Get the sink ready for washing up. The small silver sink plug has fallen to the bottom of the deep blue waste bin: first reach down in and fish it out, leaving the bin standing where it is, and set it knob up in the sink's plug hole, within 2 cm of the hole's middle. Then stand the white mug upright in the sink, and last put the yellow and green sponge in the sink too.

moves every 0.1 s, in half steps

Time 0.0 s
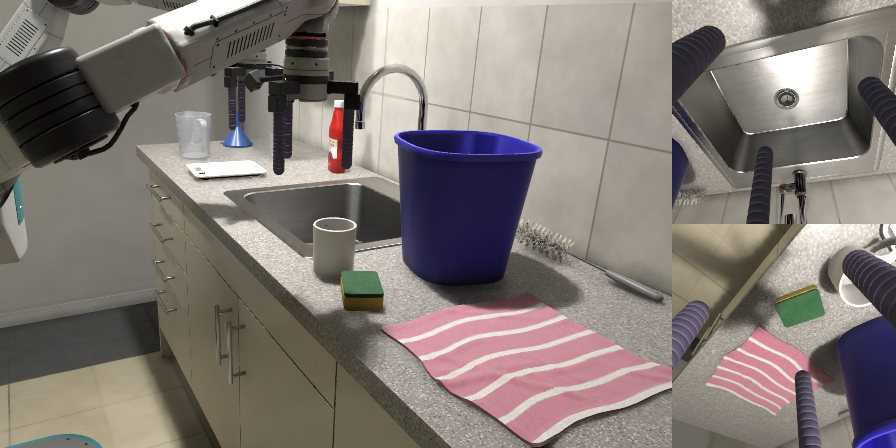C518 R493553472500600500452500588116e427524408 L457556584500600500452500588116e358484585

R496498501 L496498501
R496494501 L496494501
R498484500e503486504 L496484501e508492501
R498470500e503472504 L496472501e508476501
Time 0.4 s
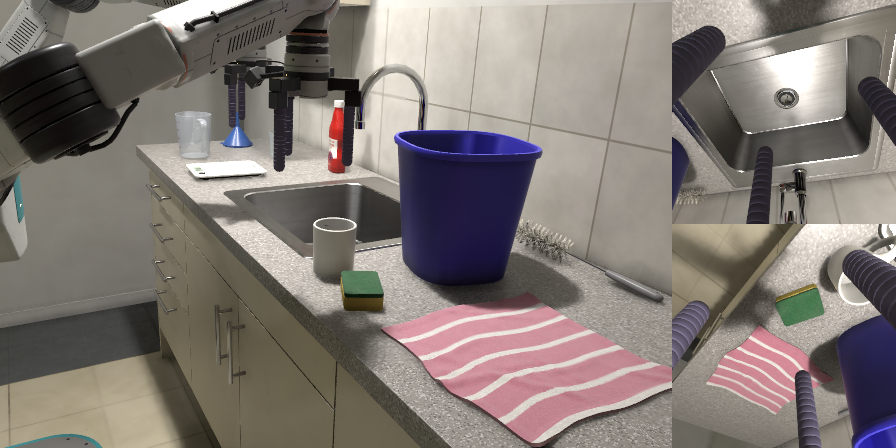C518 R493551472500600500452500588116e427523408 L457554584500600500452500588116e358483585

R496458501e503460504 L496460501e508466501
R494450501e503456506 L496450501e508464499
R496446501e503454506 L496448501e508464499
R498452500e503456506 L498454502e508464499
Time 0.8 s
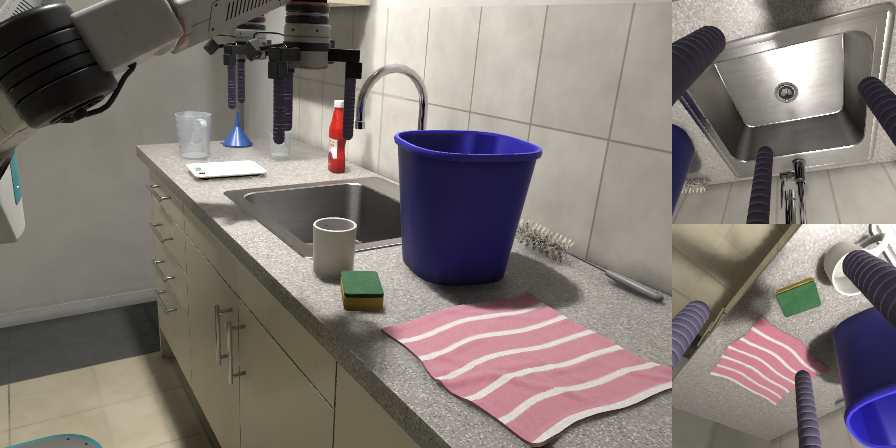C518 R493540472500600500452500588116e427513408 L457543584500600500452500588116e358474585

R498454500e503456506 L498456502e508464501
R496456503e503458504 L496458501e506464501
R496458503e503460504 L496458501e506464501
R496458501e503460504 L496458501e508464499
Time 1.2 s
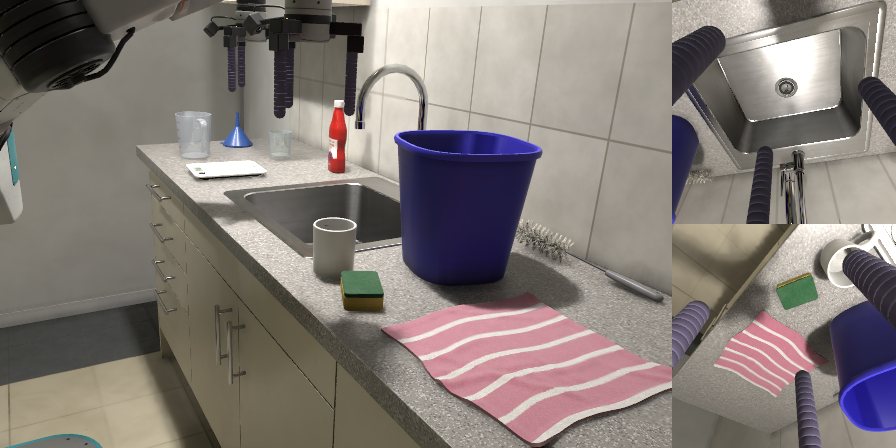C518 R493531472500600500452500588116e427504409 L457534584500600500452500588116e358465585

R496456501e503458504 L496456501e508464499
R496456501e503458504 L496456501e506464501
R496458501e503460504 L496460501e506464501
R496458501e503460504 L496460503e508464501
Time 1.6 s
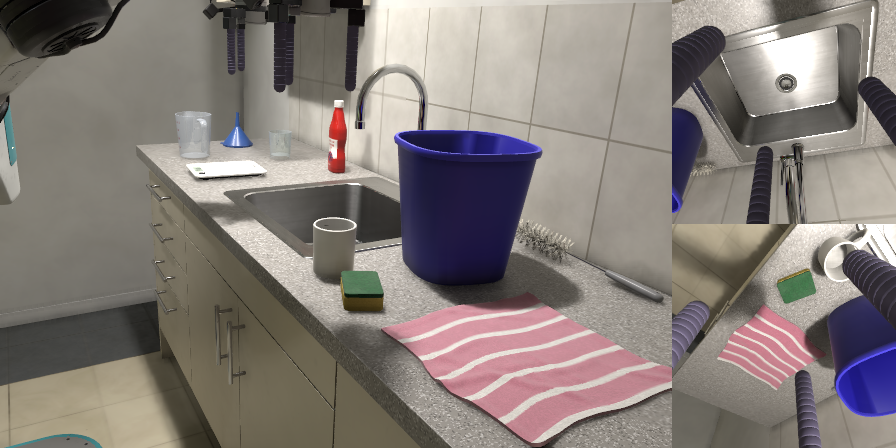C518 R493522472500600500452500588116e427495408 L457525584500600500452500588116e358456585

R496460501e502462502 L496462503e508464501
R496468501e504466499 L496468501e508464501
R496482501e504478501 L496482501e508478501
hold
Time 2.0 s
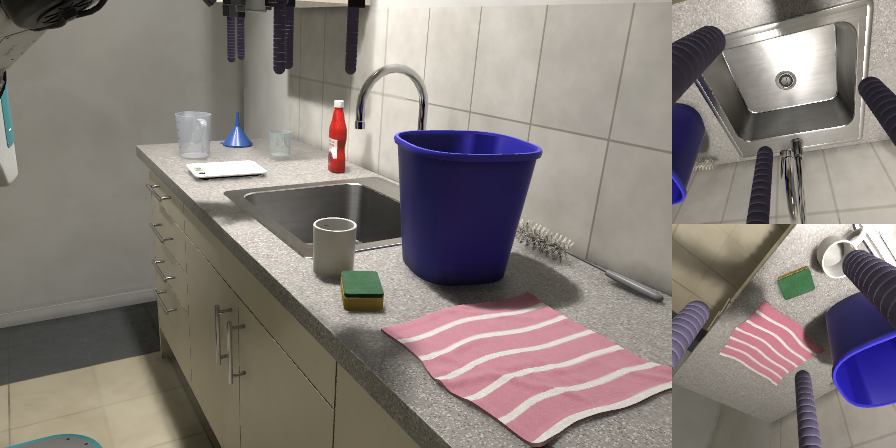C518 R493517472500600500452500588116e427488408 L457520584500600500452500588116e358447585

hold
hold
hold
hold
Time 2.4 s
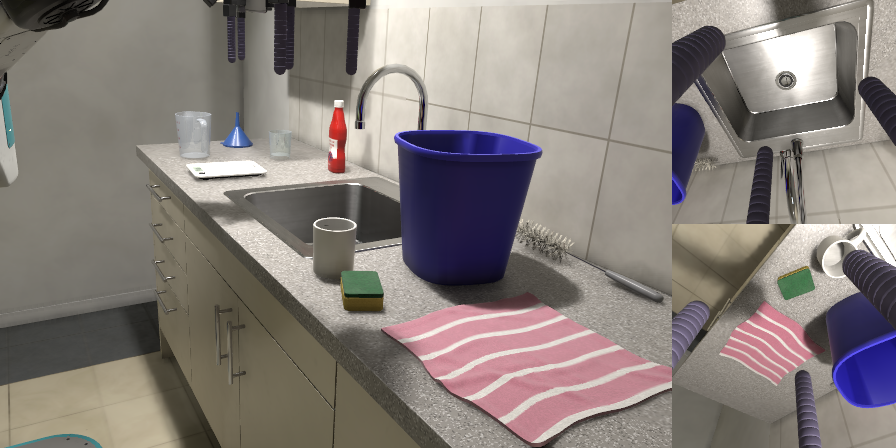C518 R493517472500600500452500588116e427488408 L457520584500600500452500588116e358448585

R507498507500478498500
R520504513499454496495
R529510520499438496500
R534512523499426496500
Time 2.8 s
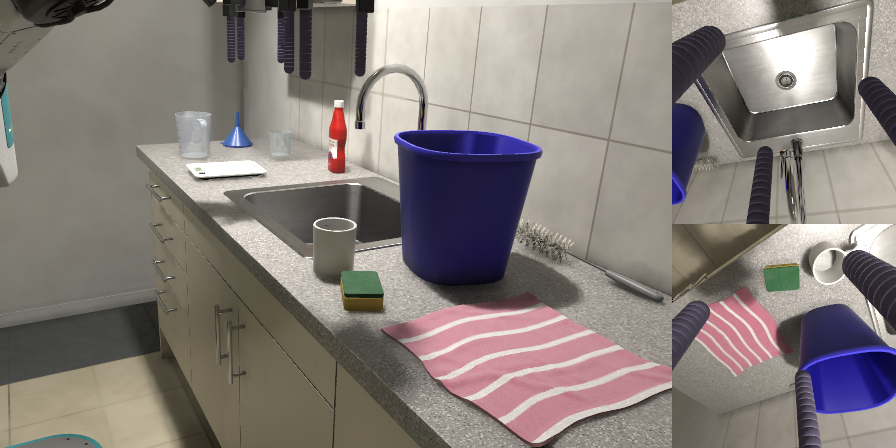C518 R499519475502600500423501564112e429486411 L457520584500600500452500588116e358448585

R536512525499420494500
R536510525499418492495
R536510525499418492500
R538510525499418494500
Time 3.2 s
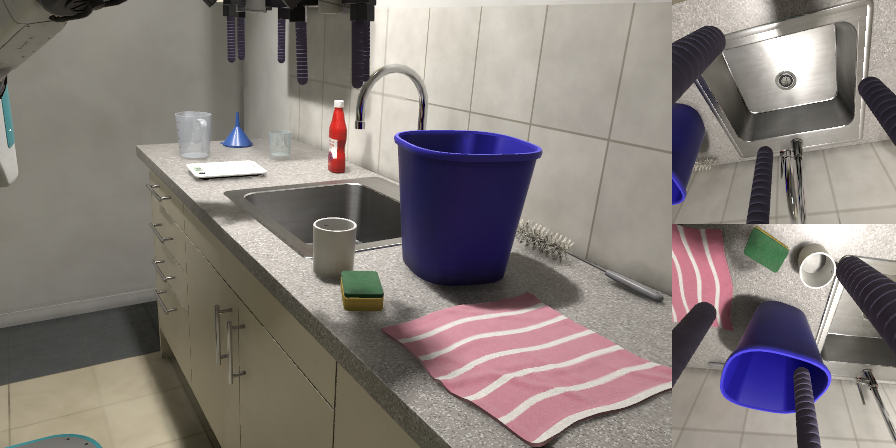C518 R508522481505600501400505506106e432484416 L457520584500600500452500588116e358447585

R538512527497418494500
R538510527495418493490
R538510525493418493500
R538512525493418493500
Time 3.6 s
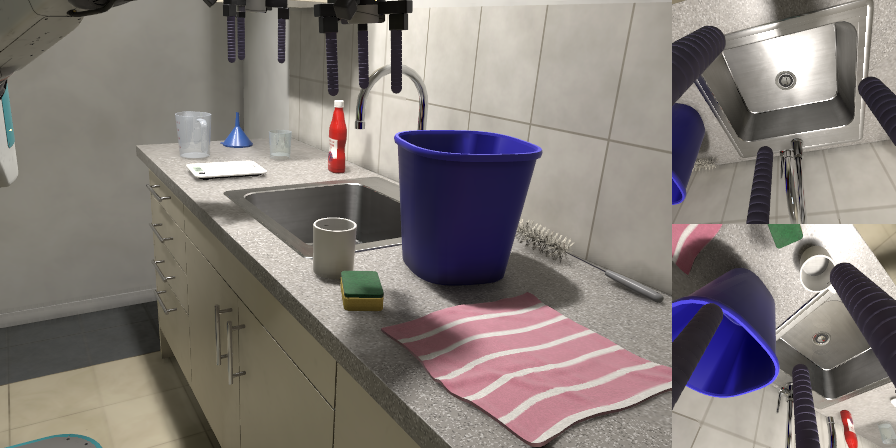C518 R517525486508600501416507446096e436482424 L457520584500600500452500588116e358447585

R536512525495418493500
R536510523495420493500
R536510523493420491500
R536512523493422491495
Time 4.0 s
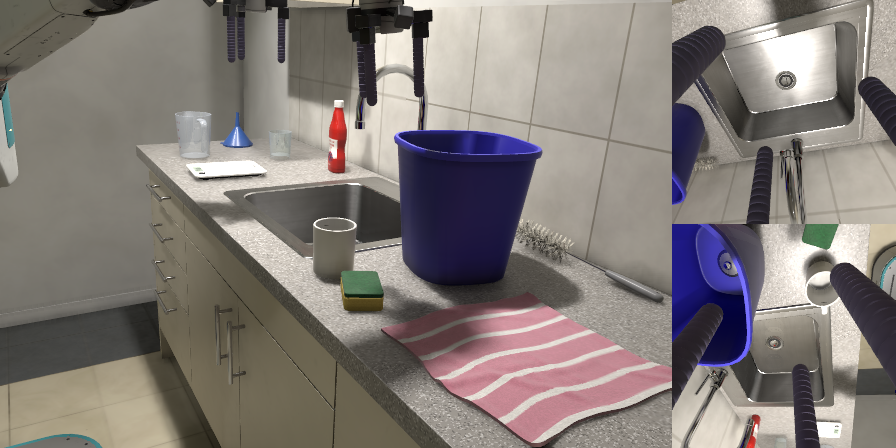C518 R526528492512599503464507407096e439482431 L457520584500600500452500588116e358447585

R536510525491422493500
R536510525489422492500
R536512525489422492500e515500546
R536510523491424491495e513498547
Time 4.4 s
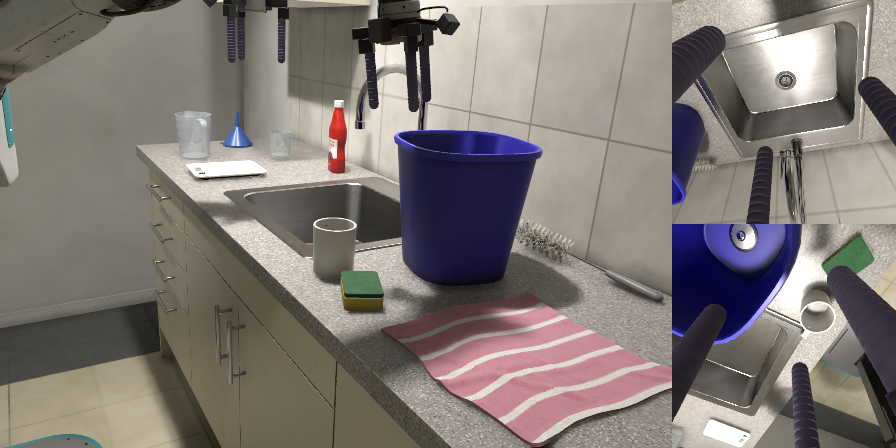C518 R535532497515599503523499403087e443482440 L457520584500600500452500588116e358447585

R536508523491424491500e515508546
R534510521489426492500
R534510521489426492500
R534510523487426492500
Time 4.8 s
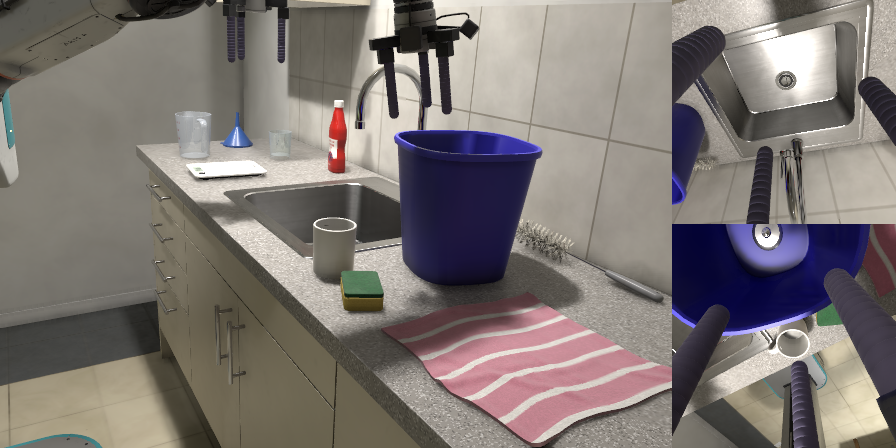C518 R543534501518598504572490431086e446483449 L457520584500600500452500588116e358448585

R534510523487428492490 L496498501
R532508523486430490500
R532508522486430490500
R529508520487432492500
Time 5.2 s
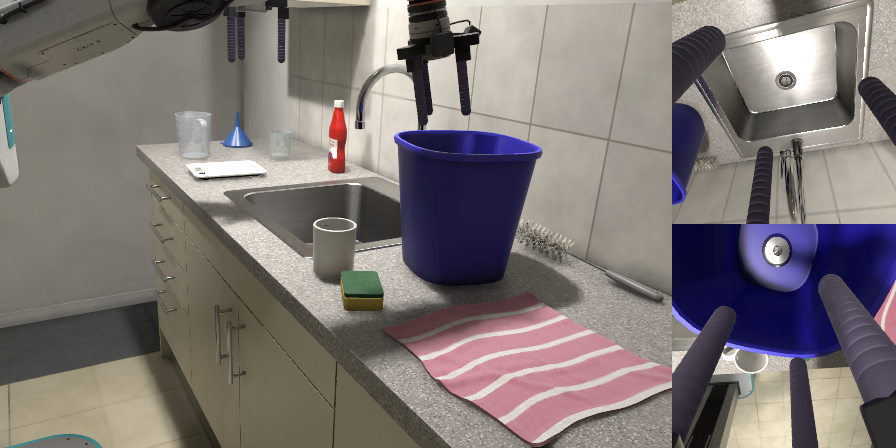C518 R552537506522598504596480480076e449487459 L457520584500600500452500588116e358448585

R529510520487436492500
R525508518487444492500
R518506513491456493500
R507500509495472497500
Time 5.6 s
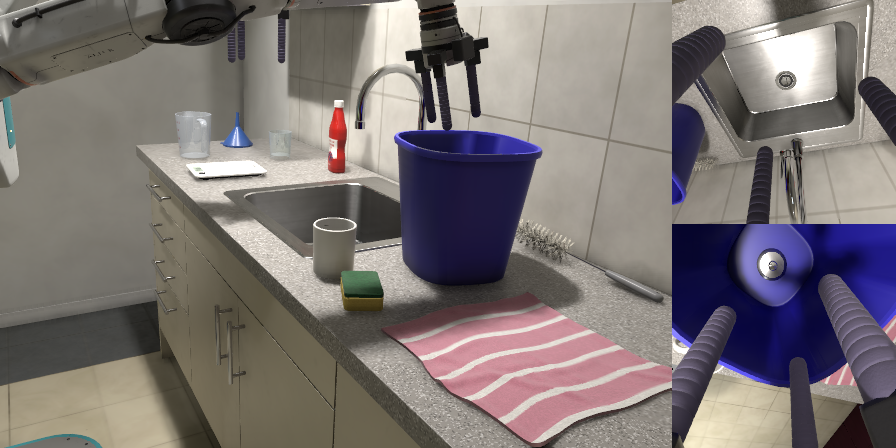C518 R558539510524597505595476519076e451492469 L457520584500600500452500588116e358448585

R498498502
hold
hold
hold
hold
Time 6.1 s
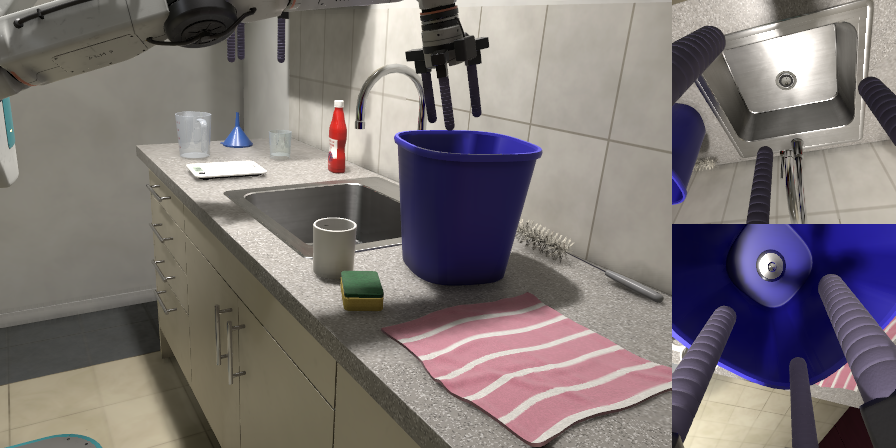C518 R558539510524597505595476521076e451493471 L457520584500600500452500588116e358448585

hold
R490496500
R486496500
hold
hold
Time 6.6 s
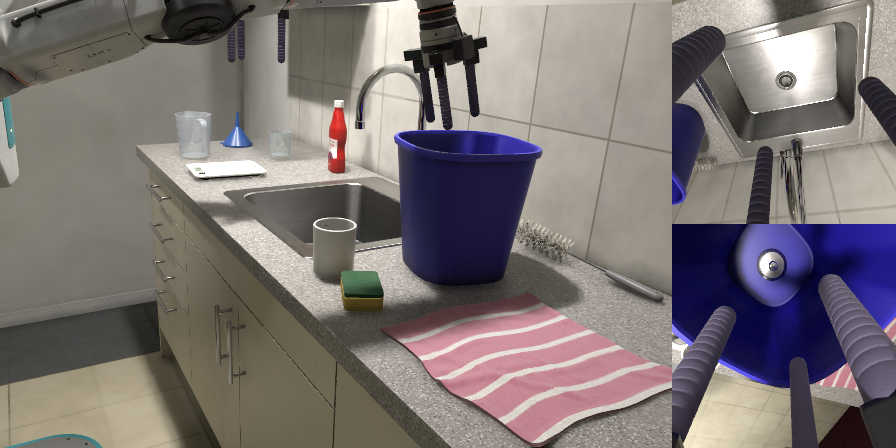C518 R557539510524597505595475521076e451492469 L457520584500600500452500588116e358448585

hold
hold
hold
Re500500516
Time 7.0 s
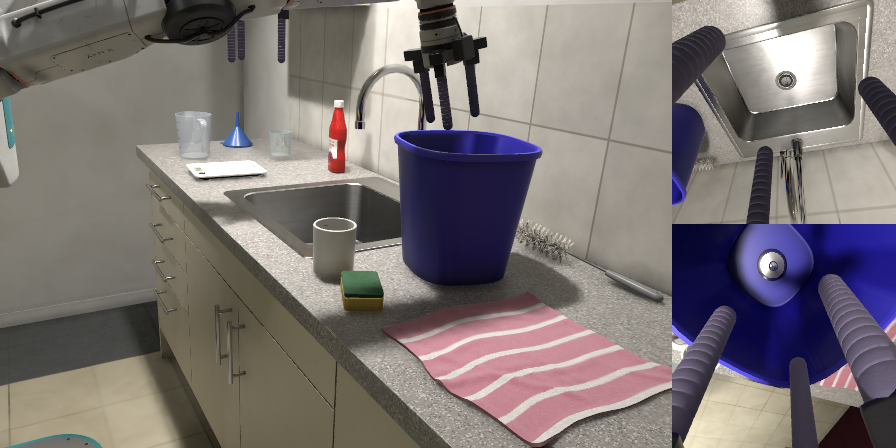C518 R557539510524597505595476521076e451492469 L457520584500600500452500588116e358448585

hold
Re497498523
hold
Re497498523
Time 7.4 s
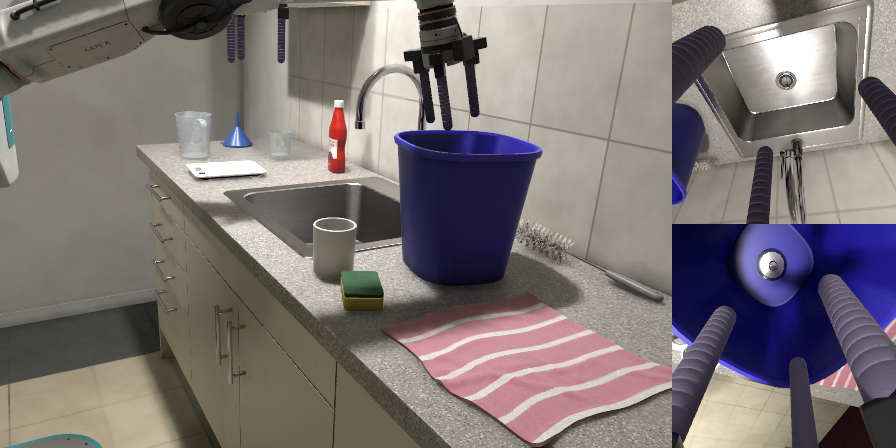C518 R557539510524597505595475521076e450489470 L457520584500600500452500588116e358448585

hold
Re499500522
R494498499
Re497502523
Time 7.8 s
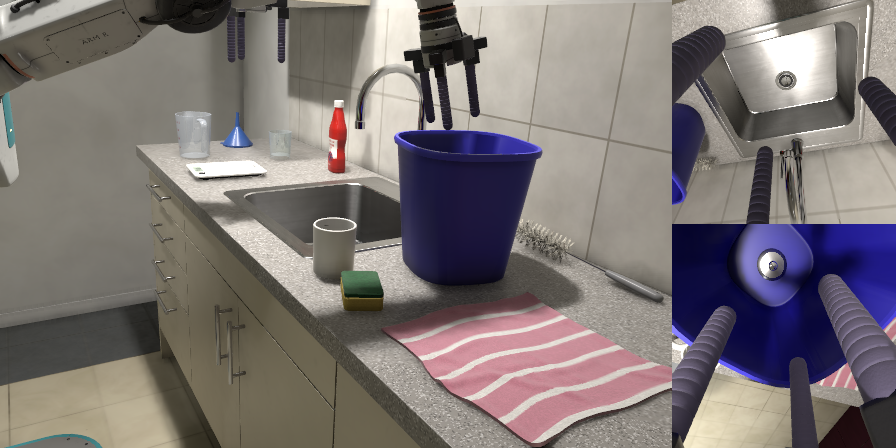C518 R557539510524597505595475521076e449487472 L457520584500600500452500588116e358447585

hold
Re499504522
hold
Re499506522
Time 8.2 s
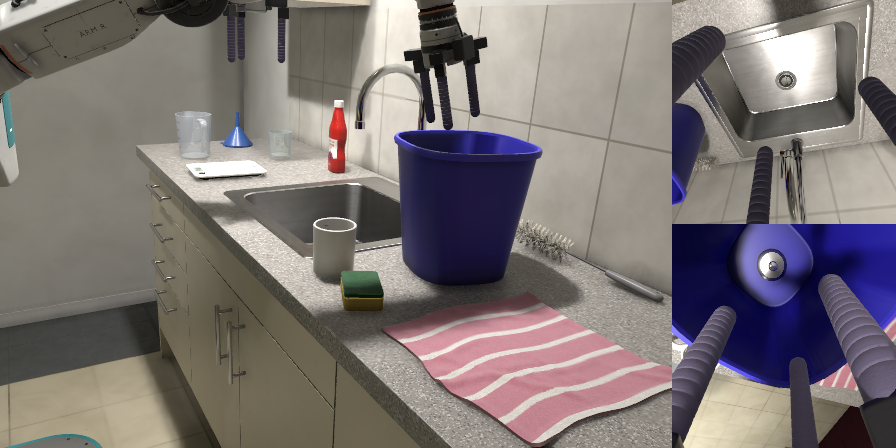C518 R557539510524597505595475521076e448485475 L457520584500600500452500588116e358447585

hold
hold
hold
R494502499
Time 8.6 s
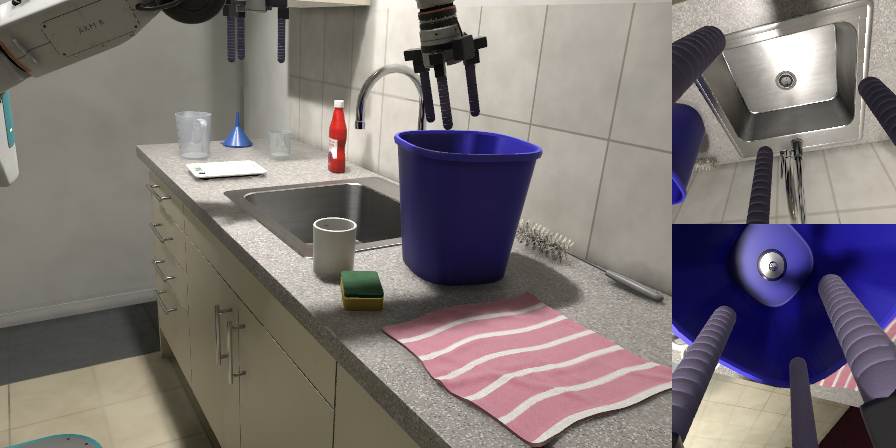C518 R557539510524597505595475521076e447484476 L457520584500600500452500588116e358447585

R494526499498500502500
R494556501499500504500
R494582501499500506500
R496596501497500507504
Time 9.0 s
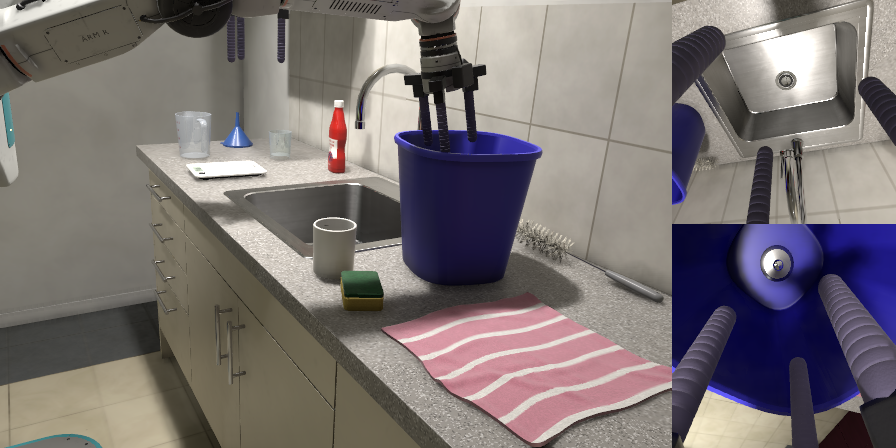C518 R557553510520598504596480522076e449489476 L457520584500600500452500588116e358447585

R496604501497498509500
R498604502499498506500
R503602504500500500500
R507600503501502494500
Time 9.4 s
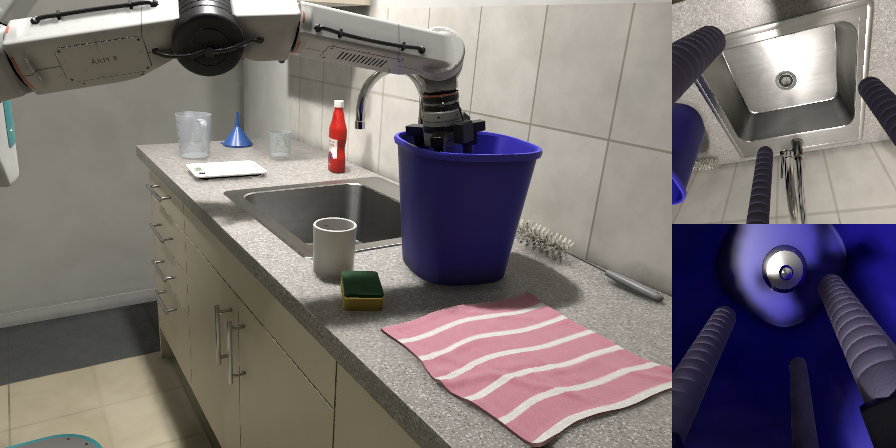C518 R559577511517599503596483522076e453503478 L457520584500600500452500588116e358447585

R509596503503500491500
R509588503503500491500
R502570502
R496548501
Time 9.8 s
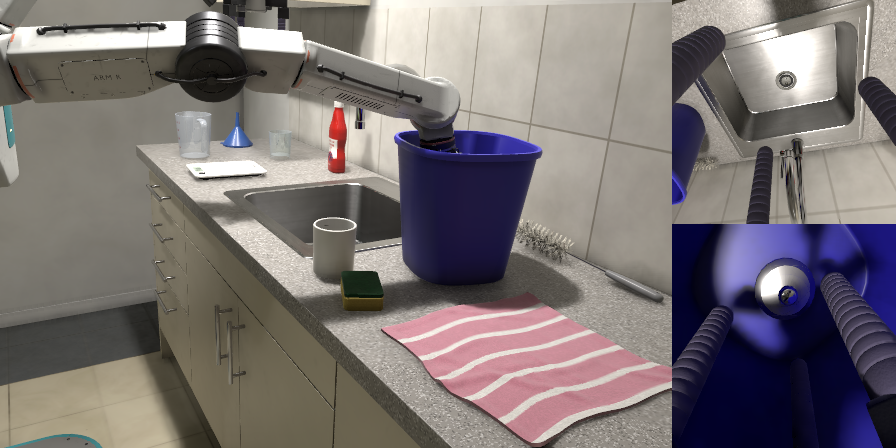C518 R561595511520598504595479522080e455512478 L457520584500600500452500588116e358447585

R484526498500500502500
R473510498499500506500
R479500497499500504500
hold
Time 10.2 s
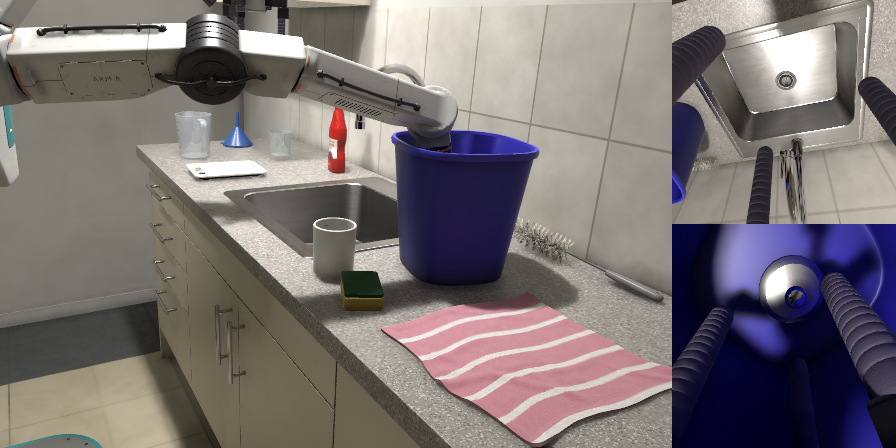C518 R558598511517598504596482522080e455513477 L457520584500600500452500588116e358447585

R494496499
hold
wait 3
R494494499
hold
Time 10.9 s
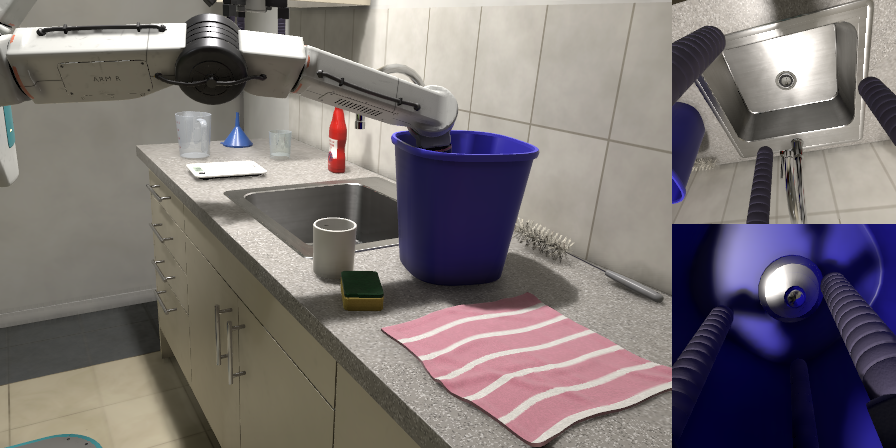C518 R558598511518598504596482522080e455513477 L457520584500600500452500588116e358447585

R494496499
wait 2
R486504498499500504500
R479512497499500508500
R482520499499500506500
